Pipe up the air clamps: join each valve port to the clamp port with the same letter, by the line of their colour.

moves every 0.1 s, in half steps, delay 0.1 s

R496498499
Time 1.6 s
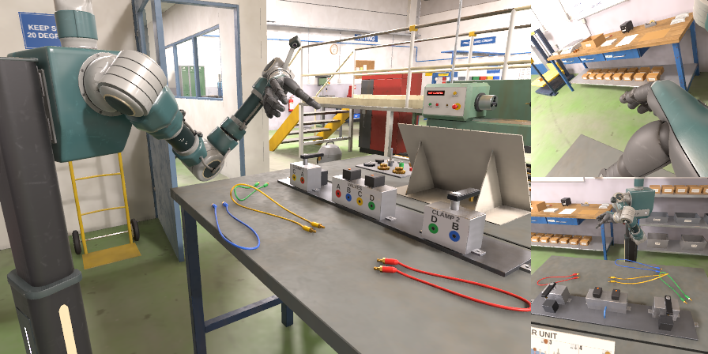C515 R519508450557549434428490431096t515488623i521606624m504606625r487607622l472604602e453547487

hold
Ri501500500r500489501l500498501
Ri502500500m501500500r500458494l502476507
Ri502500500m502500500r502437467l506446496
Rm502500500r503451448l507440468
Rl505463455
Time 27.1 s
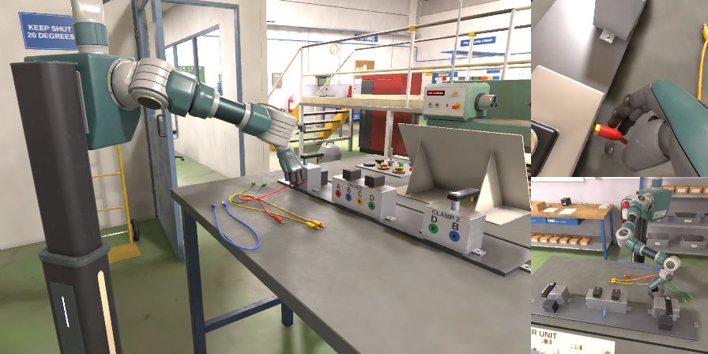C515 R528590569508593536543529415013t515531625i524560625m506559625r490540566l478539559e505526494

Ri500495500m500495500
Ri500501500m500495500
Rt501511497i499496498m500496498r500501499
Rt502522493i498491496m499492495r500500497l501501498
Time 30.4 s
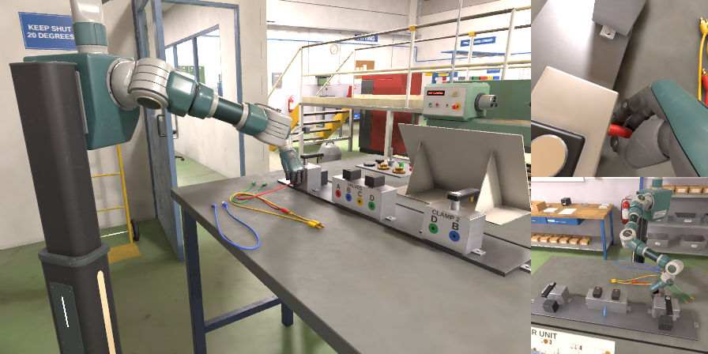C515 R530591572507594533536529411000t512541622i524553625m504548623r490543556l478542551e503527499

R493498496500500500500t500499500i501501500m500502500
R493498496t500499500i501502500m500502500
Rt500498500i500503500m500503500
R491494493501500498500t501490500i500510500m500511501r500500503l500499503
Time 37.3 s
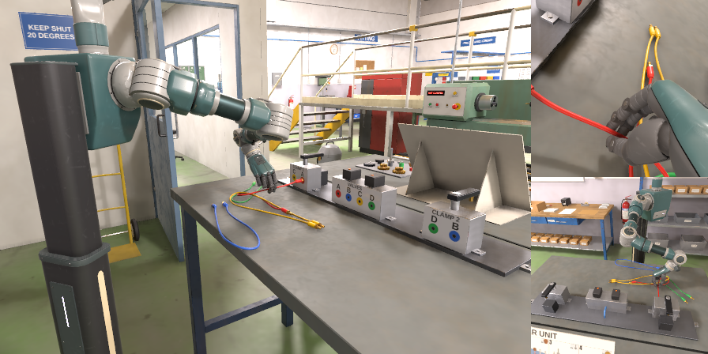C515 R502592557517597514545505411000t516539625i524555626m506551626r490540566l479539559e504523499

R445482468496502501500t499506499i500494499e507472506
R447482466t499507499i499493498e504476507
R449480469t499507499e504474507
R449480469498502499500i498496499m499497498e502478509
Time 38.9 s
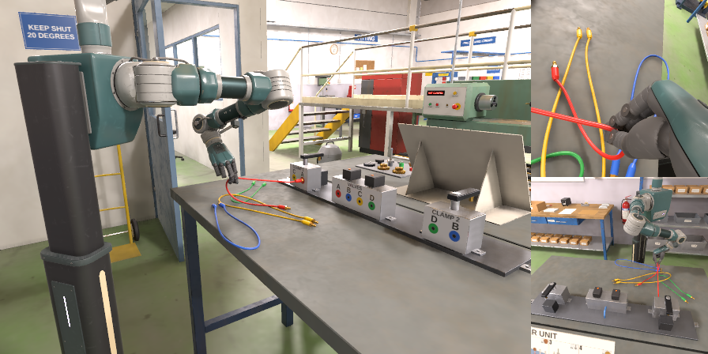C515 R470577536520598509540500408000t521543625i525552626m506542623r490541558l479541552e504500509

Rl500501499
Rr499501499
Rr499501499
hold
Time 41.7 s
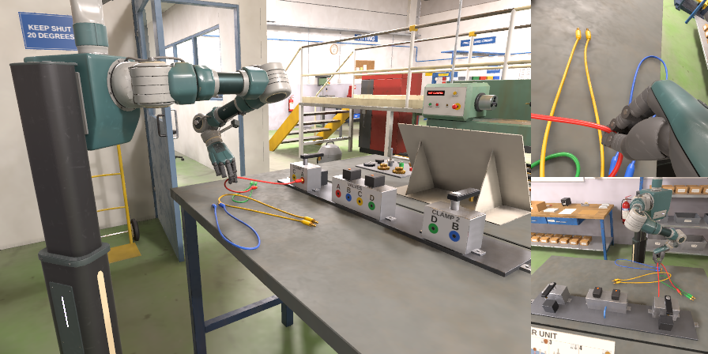C515 R471577537519598508540500408000t522539626i524549625m506545624r490541561l478540556e503496511

Rr500500501
R503502490t494512496i499497499m500499499
R515508477t494516494i498495498m500497498r500500498l501500498
R527516464m500497498l501501498
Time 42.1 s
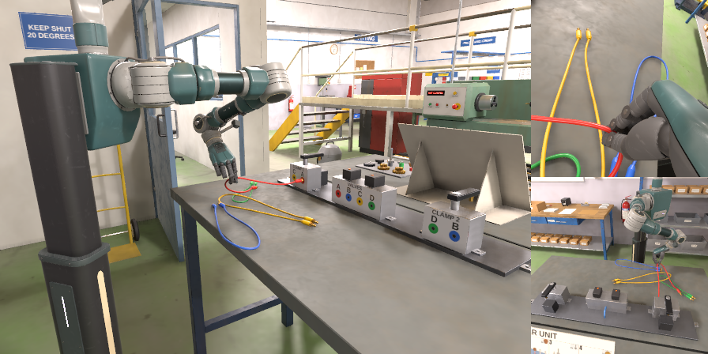C515 R472577536519598509540500408000t522539626i524549625m506544624r490541562l478540556e504496510

R531524457r500500497l501501498
R530530461m500499500r500501497l500501498
R524538467l500500498
R517544478i499495498r500501498l500500498
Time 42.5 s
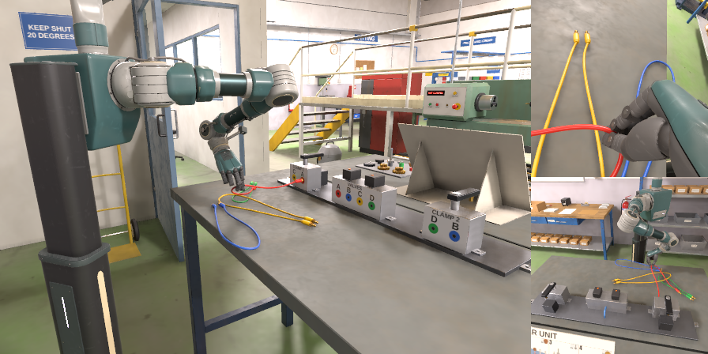C515 R479584527519598509540500408000t521539625i523549625m506541622r490542558l479541552e509499501

R511546484r499501498
R507544491t495513496i499498499m500503501r499500499
R504538493t494499498i501510501m501516503r500498502l501499503e497514503
R504528495t494483499i501520502m501525503r500498506l501497504e496508505
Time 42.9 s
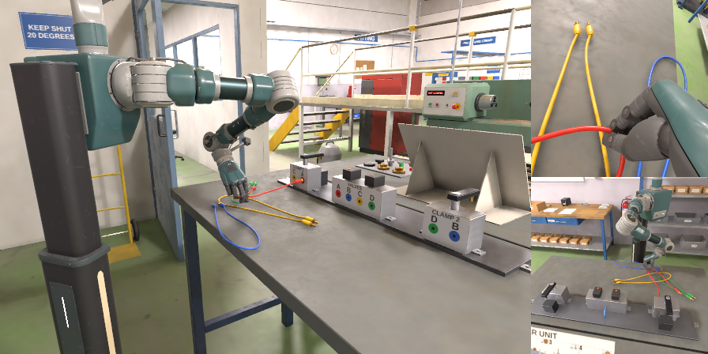C515 R481592525519598508540500408000t521539625i523549625m506543623r490542557l478541551e509502500

Rt494477499i502525500m500525501l500499505
Rt498479500i500520499m500521500l500499503
Rt499490500r500500502l500500502
Rt500497500r500500502l500500502
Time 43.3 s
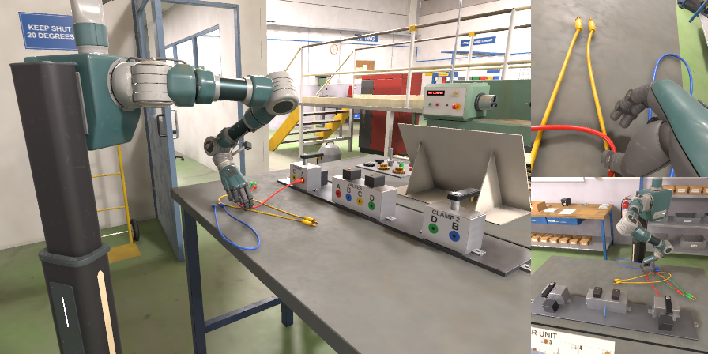C515 R481595524519598508540500409041t515518624i524575626m507573625r490540562l478539557e508503501

R498496499r500500502
Rr500500502l501500502
Rr500500502
R498492499
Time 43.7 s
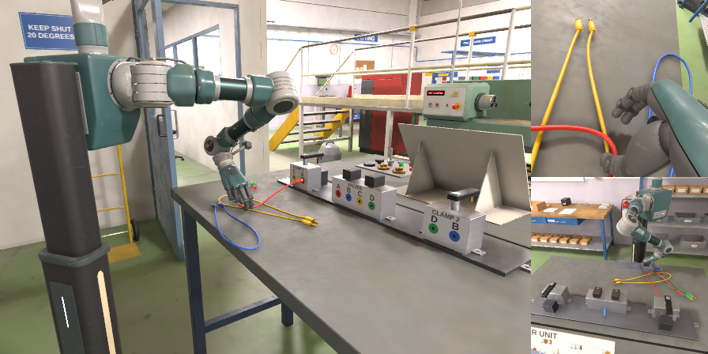C515 R481595524519598509540500409046t515517624i524577625m507577625r490540565l479539559e508503501

R501478504
R504466509
R506458510
R508456517501496498500
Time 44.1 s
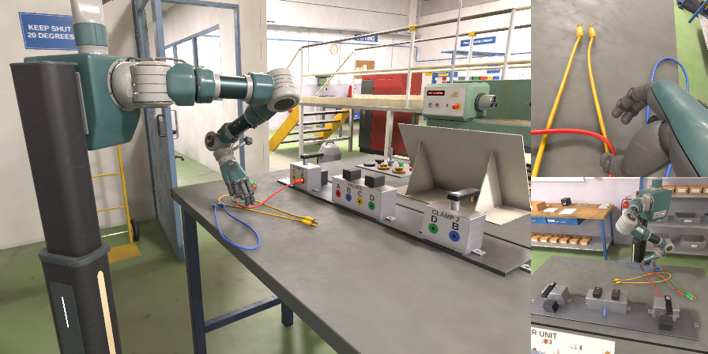C515 R482590526519598508540500409046t515517624i524577625m507577625r490540566l479539559e509501500

R509456526501492496500
R511466541504484495500t500506500i500494500m500495500
R511480557504474493500t500510500i500490500m500490500
R512492568507466490500t500505500i500498500m500498500
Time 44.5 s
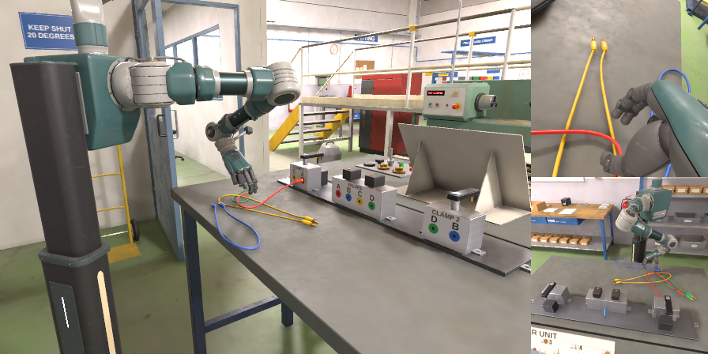C515 R485582532520597512548500412039t515520624i524574625m507574625r490540566l479539559e509497500

R513496570508462488500t500501500i500499500m500499500
R513494570509462490500t500503500i500497500m500497500e486486527
R513494570509462490500t500504499m500496499e487484525
R513494570509462490500t500501500i500498500m500498500
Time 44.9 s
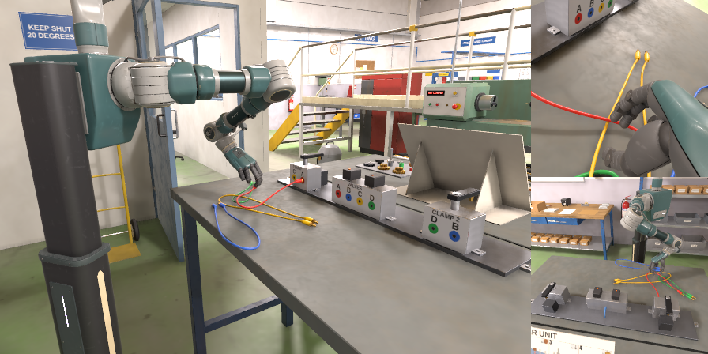C515 R488581548522595522569500428029t515525624i524569626m507569625r490540566l479539559e506495506

R514496568511462491500t500501500i500499500m500499500
R514494562510466493500t500505499i499497499m499498500r500500499l500500499
R509494550508472494500t500501500i500498500m499500500r500500501l500501500
R505496535505482497500t500504499i500497499m500498499r500500499l500500499
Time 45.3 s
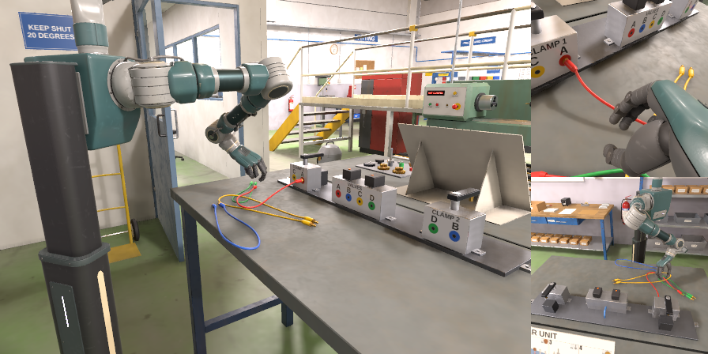C515 R492580562521592533585500448023t515528624i524566625m506567625r490540565l479539559e504493510

Rt500498500i500501500m501500500r500500501l500500501
Rt500498501m500500501
hold
hold
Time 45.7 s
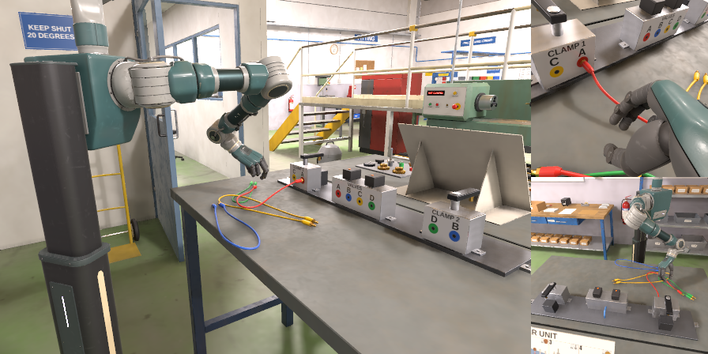C515 R493580565519591536588500452025t515527624i524566625m506567626r490540566l478539560e504492510

R496506513493494502500
R494516529486486506500
R491520539481484509500
R490522541478482510500
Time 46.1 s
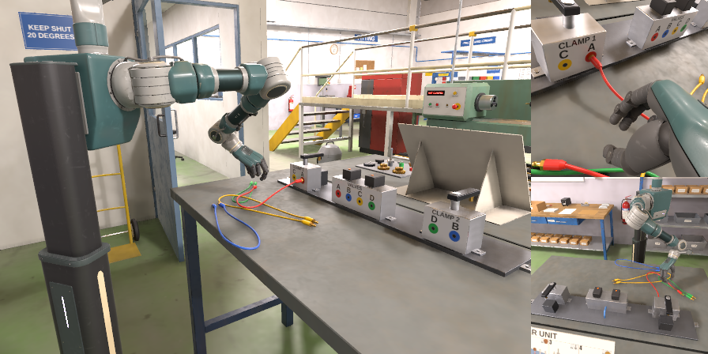C515 R492583569515594531590500457025t515527625i524566625m506567626r490540566l478539560e503492512

R490522541476482510500
R491522539477482508500
R491522539477482506500
R490522541477482506500
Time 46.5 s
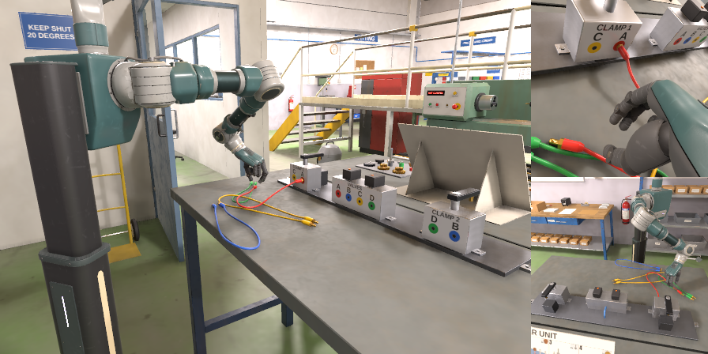C515 R490588577505599515595500469025t515527625i524566625m506567626r490540566l478539560e498494518

R490522541476484506500
R491524539478484504500
R493528531482486503500
R497530524489490503500t500503500i500499501m500496500
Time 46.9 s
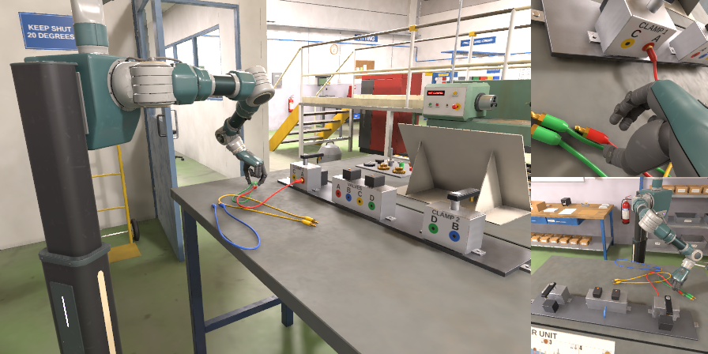C515 R489593585500600499598500480025t515527625i524566625m506567626r490540566l478539560e491498526

R505524512494496500500t500505499i500500501m500498499
R512516503t501513497i499495499m500494498r500500498l500500498
R518506497t500503499i500497499m500498499r500500499l501500500
R520500495t501507498i500495499m500495499r500500498l501500498
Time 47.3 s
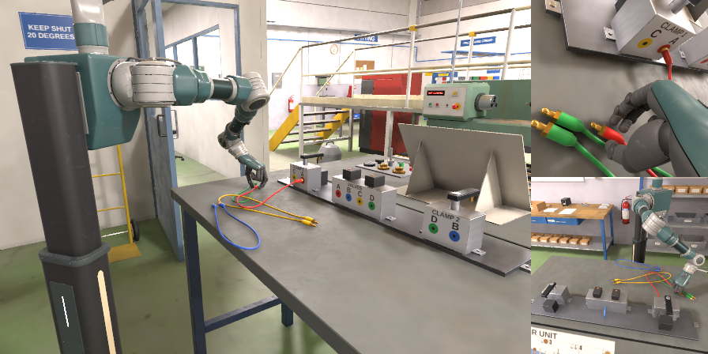C515 R491597587499600495599500483013t515535623i523564625m506563624r490540565l478539559e487502530

R520500495t499494502i501500501m500502501r500500501l500500501
R518504495i500500501m500500501
R507510496t500501500i500499500m500499500r500500501l500500501
R499514498t501515495i499492497m500492497r500500498l501500498
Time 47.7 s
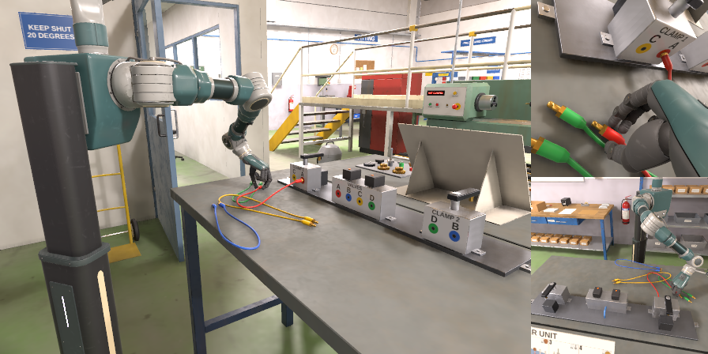C515 R495597587499600495599500483017t515530625i524563626m506562625r490540566l478539560e489502528

R497516497t503526490i498488495m500488495r500500497
Rt503526490i498489496m500489495r500500497l501500497
Rt504524491m499491496r500500497l501500497
Rr500500497
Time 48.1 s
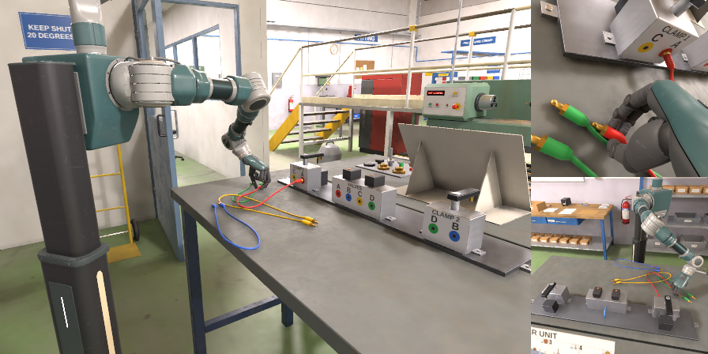C515 R494598587499600496599500483009t514535623i523558624m507558624r490540563l479539557e489503528

Rm499491496r500500497l500500498
R502510494m500490496r500500497l500500498
hold
Rt504525491i499490497r500501497l500501498
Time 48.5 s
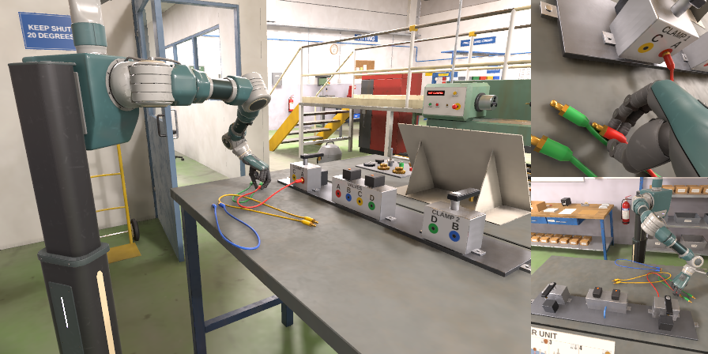C515 R494598587499600496599500483008t513534623i523558624m506558624r490540559l479539554e489503528

hold
hold
R502492492t504526490i498489496m499489495r499501499l500501499
R502476492
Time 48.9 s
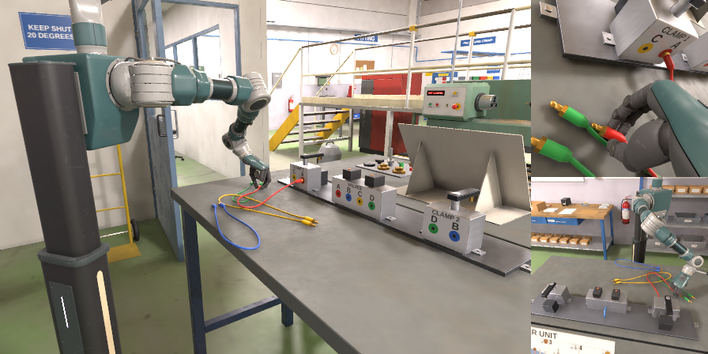C515 R494598587499600496599500483008t514535624i523558625m507558624r490541557l479540552e489503528

R499464498
R494462498m499488495r500502499l500501499
R492476498
hold
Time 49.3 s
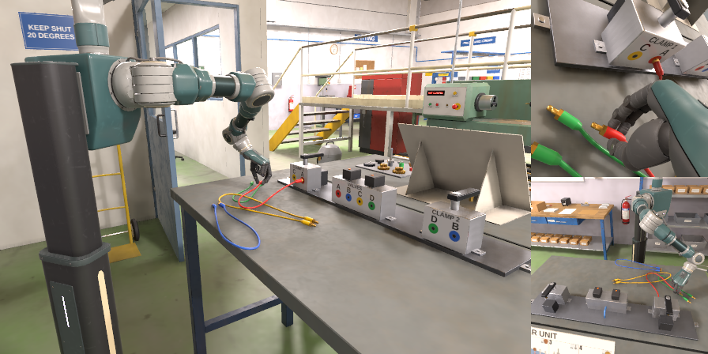C515 R495592587499600495599500483008t514536624i523558625m507559625r490542556l478542551e491499527

hold
hold
R499498498
hold
hold
R499498498
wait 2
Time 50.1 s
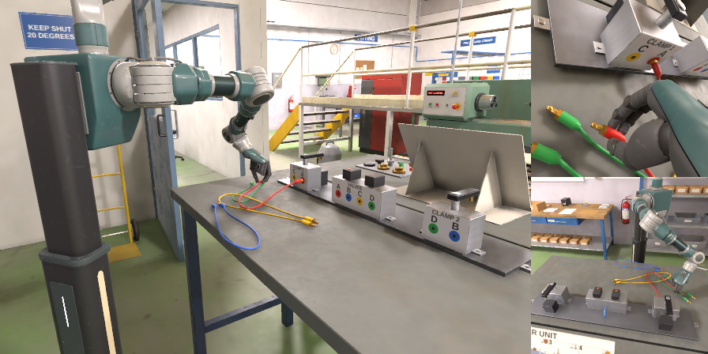C515 R495591587499600495599500483008t514536624i523558625m507559625r490543556l478542551e491498527

hold
R499470496502500501500
R503442490504500499500
R515422475511500497500e534446462
R528424454518502497500e549446437
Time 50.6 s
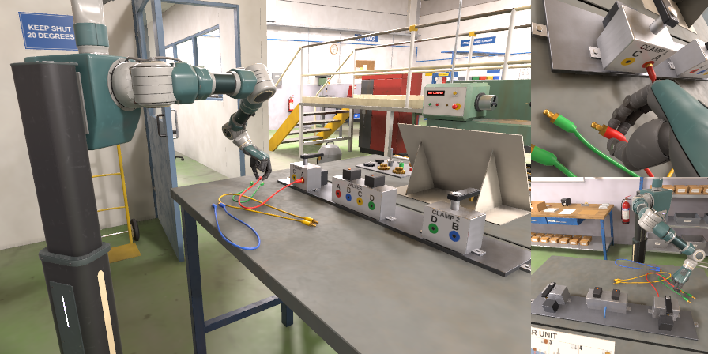C515 R496584586500600497599500483008t514536624i523558625m507559625r490543556l478542551e495492522

R544440433521512498500e563468412
R556464418523522500500e567502394
R562488414518530501500e555510401
R559502415516534502500e542512410
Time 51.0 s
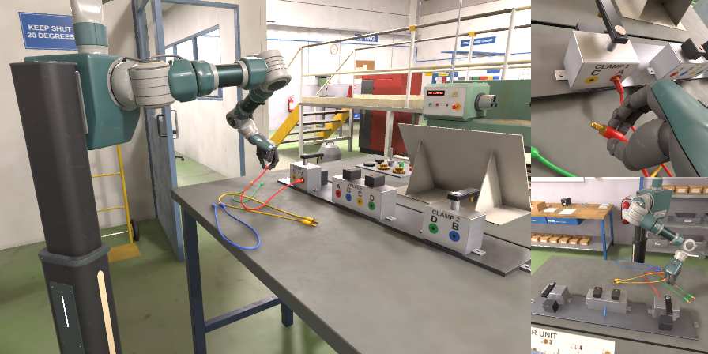C515 R504574574501599511597501476008t514536624i523558625m507559625r490543556l478542551e505488507

R554508420514534502500e531510421
R554510420513534499500
R556510418513536499500
R555510418513536499500
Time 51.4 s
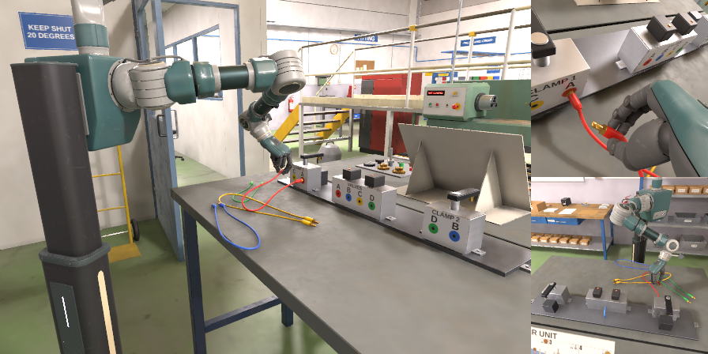C515 R516575558504598521588506454008t514536624i523558625m507559625r490543556l478542551e512490490

R555510418513536498500e517526411
R554510420513536498500
R556510420514536496500
R553510422514534496500
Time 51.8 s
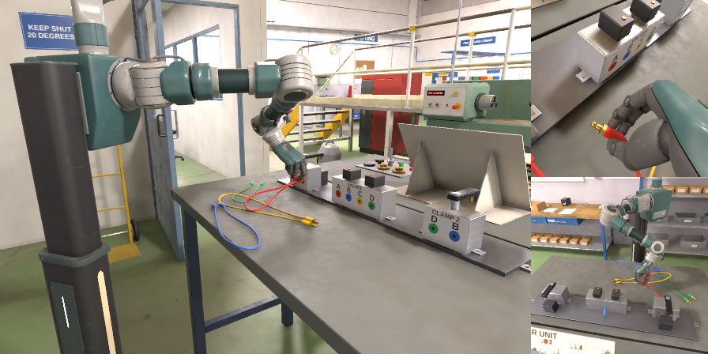C515 R528578541512595528574511433008t514535624i523558625m507558625r490543556l478542551e516494472

R553512422514534496500
R554516428514534496500
R555532445513528499500
R553544467512520503500
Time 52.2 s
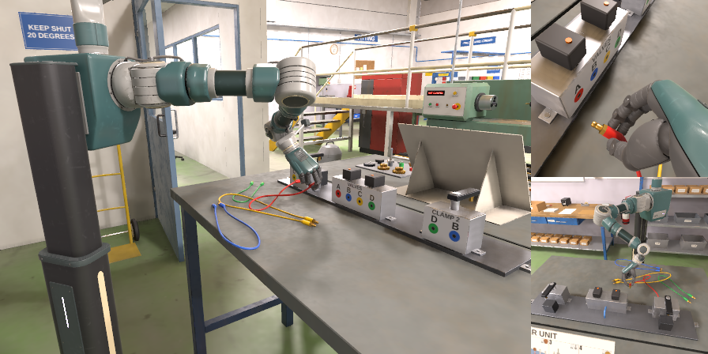C515 R540581525523591534556516418008t514535624i523558625m507558625r490543556l478542551e515497458

R543548487511512505500
R529540502509504505500
R512522503
R502506501502500501500
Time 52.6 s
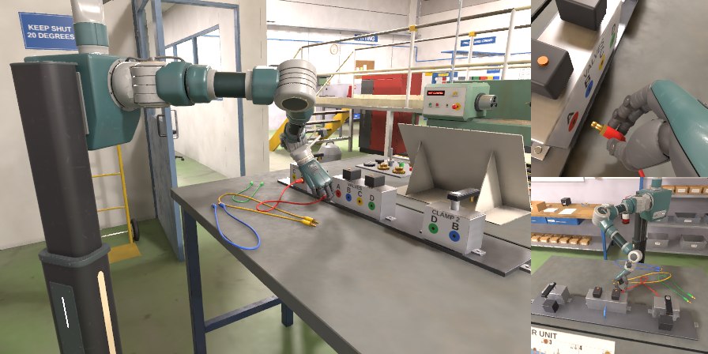C515 R549590522524589539547524415008t514535624i523558625m507558625r490543556l478542551e515498457

hold
hold
R508498509
R519498520
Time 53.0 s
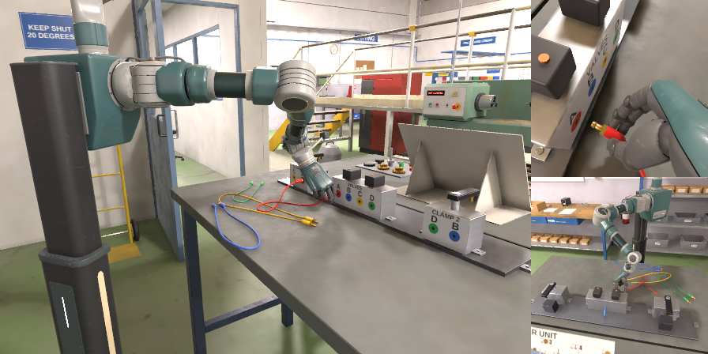C515 R550591522523589539546525415008t514535624i523558625m507558625r490543556l478542551e515498457

R521498521
R515498513
hold
hold
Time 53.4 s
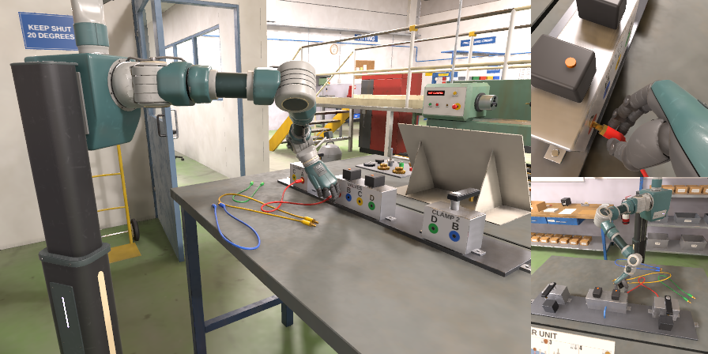C515 R554591525523589539546525415008t514535624i523558625m507558625r490543556l478542551e516499461

R498498499
Rm499487494
R500498500499498502500
R502494499493494510500
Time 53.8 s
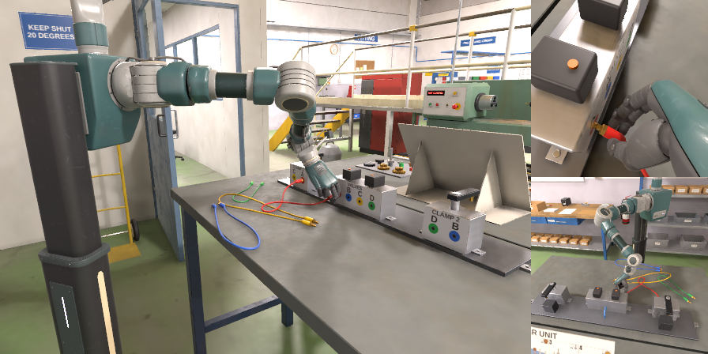C515 R554591525523589539546525415008t514535624i523558625m507558625r490543556l478542551e516499461

R508490500488490521500e502492515
R512488501484486527500e503490526
R513486504484486527500
R513488504488490521500
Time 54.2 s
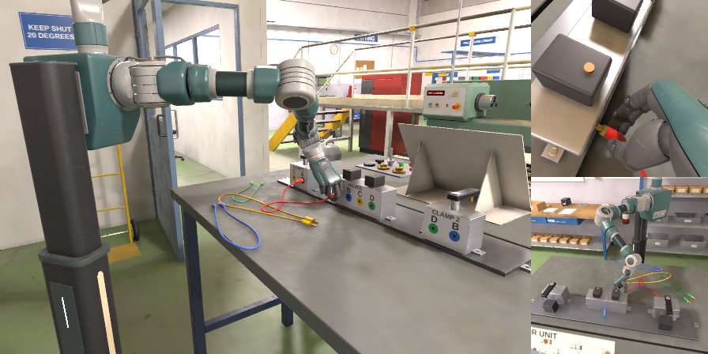C515 R555590525509594533548525416008t513535624i523558625m507559625r490543556l478542551e516497463

R511492505492494514500t504520493i499492497m498490495
R505496504496496507500t501507498i500497499m499497498
R503496505t501500500i500501500m501500500
R503496503t501499500i500502500m501501500
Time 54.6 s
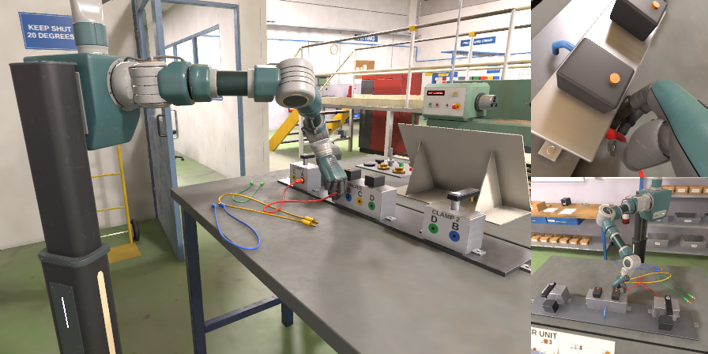C515 R556589525496596527549525417009t512535624i523558625m506559625r490543556l478542551e516497467

Rt501499500i500502500m501502500
Rt501499500i500502500m500503500
Rt501499499i500502500
Ri499500500
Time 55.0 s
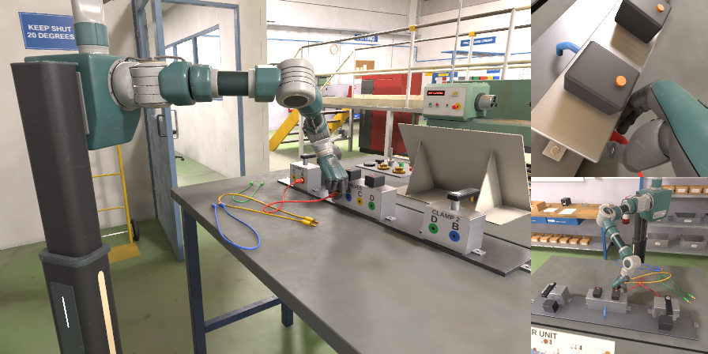C515 R557588526496596527550525417014t512532624i523561625m507562625r490543556l478542551e516497467

R496498499500502500500t500498500i500501500m500502500
R492498498502504499500t501497500i500503500m500503500r500498504l501498504
R491500495505508497500t501497501m499503500r500499503l500499503
R486502492508514494500t502498501i501503501r500498507l501498506
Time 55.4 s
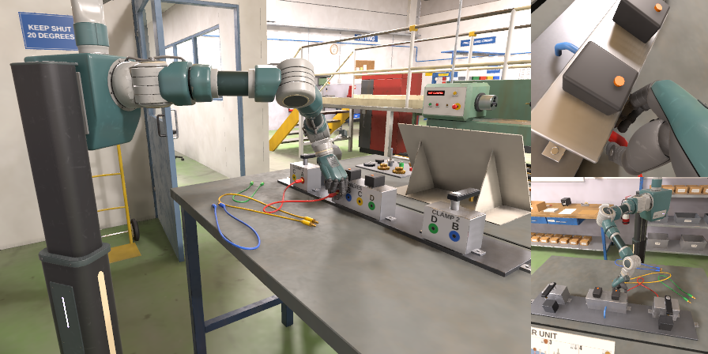C515 R557588526497596528549526417018t513530624i523562625m507564625r490542557l478541552e516497467

R481504493509520490500r500500504l500499503
R479504492510522488500t501500500r500500504l500500503
R483504493509520490500r500500502l500500502
R489502495506512493500r500500502
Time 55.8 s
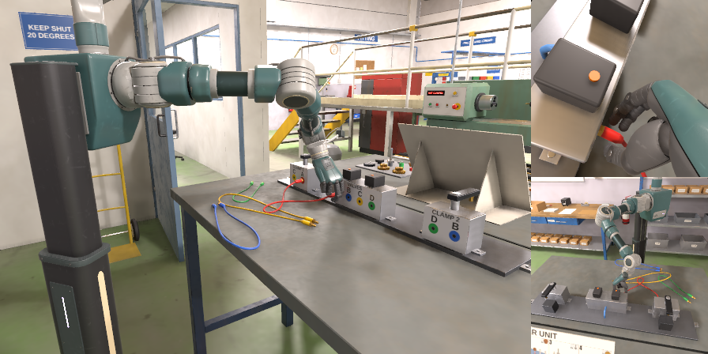C515 R554589525508594534539528412022t515528624i524565626m506566625r490541563l478540557e516497463

hold
Rr500499501l501500501
Rr500499501
R496498499500502500500t500503500i500497500m500497500r500499501
R494500498501506498500t500504499i500496499m500498499
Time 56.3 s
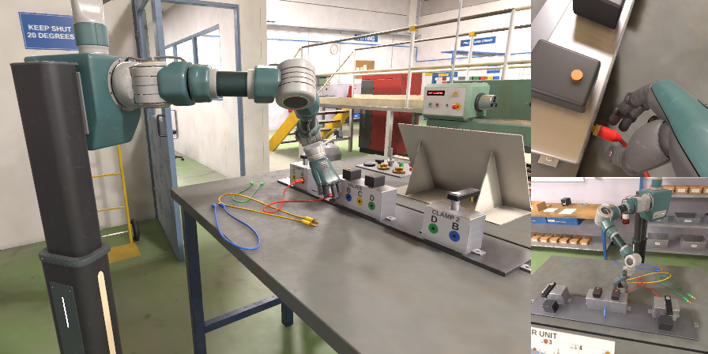C515 R554590525511593535536529411022t515528624i524565626m506566625r490540565l479539559e516497463

R494502500502508499500t501513497i499492498m500494498r500500498l500500499
Rt500502499i500498499m500499499r500501500l500500501
R496500499501502498500t501509498i499496499m500496499r500500499l500500499
Rt501507498i499496499r500500497l501500497
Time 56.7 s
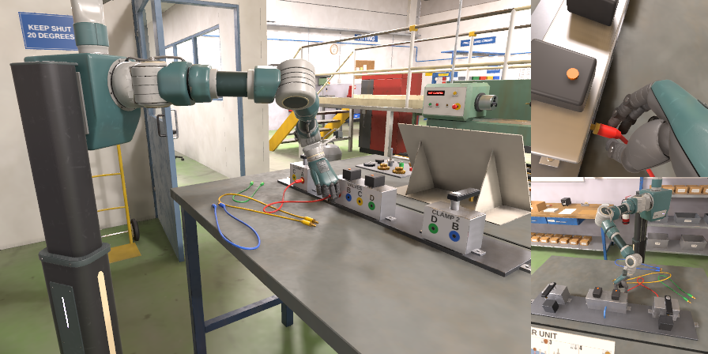C515 R553590525514592536533530410012t515534623i524560625m506561624r490540565l479539559e516497464

Rt502514495i499493498m499494498l501500497
Rt502520492i498490496m499492497r500500497l501500497
R499496498499498504500t502522491i498488496m499492497r500500497l500500498
R501494496495492509500t503523490i498487495m500491496l500500498
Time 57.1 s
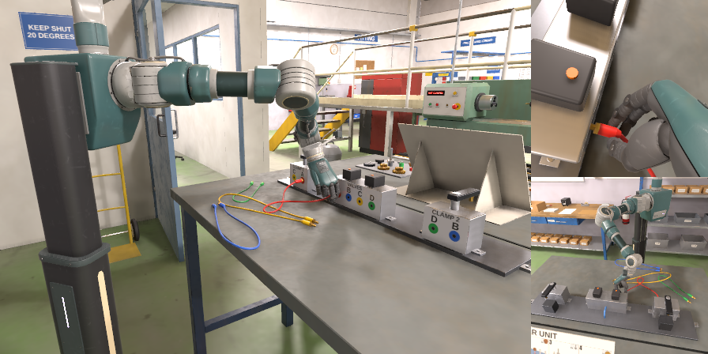C515 R553590525513593535533529410006t515537623i523559624m506557623r490540561l479539555e516497464

R503494497495490509500t503524490r500500497l500500498
Ri498486495m500491496l500501498
Rt504524490m499490496r500501498l500501498
Rt504525489
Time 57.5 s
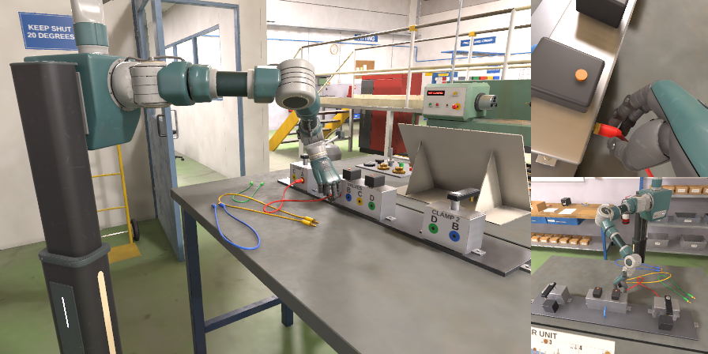C515 R553590524508594534536529411006t514537623i523559625m506557623r490540558l479540553e516497464

Ri498485494r500501499l500501499
Rm500490495r499501499l500501499
hold
R498496501t504526488i497485494m500489495r500501499
R499496504
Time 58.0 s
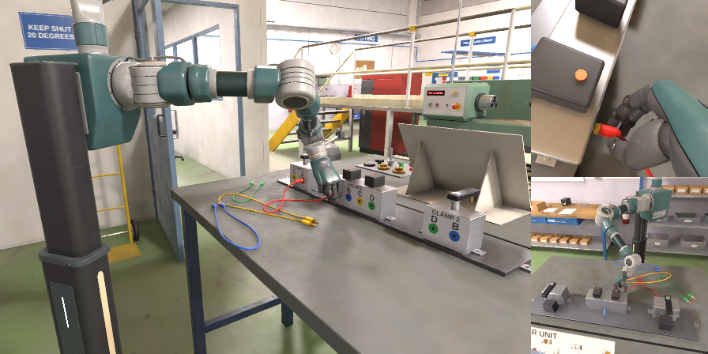C515 R553590524508594534535529411005t514537623i524558625m506557624r490542557l478541551e516497464

R500496506500500500500
R504496507
R508496509
R510496507
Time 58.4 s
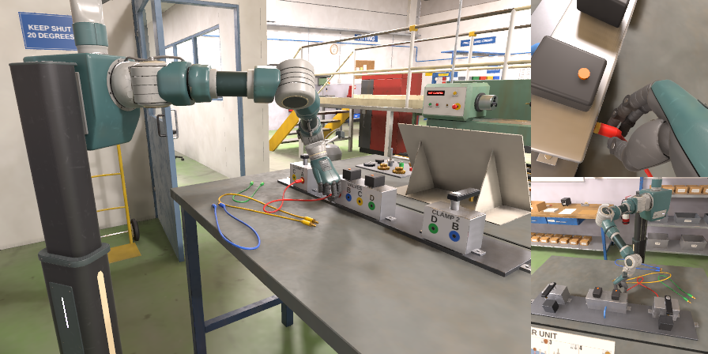C515 R553590525507594533535529411005t514537623i524558625m507556624r490542556l478541551e516497465

R512496510
R514494510
R517494513
R518494516
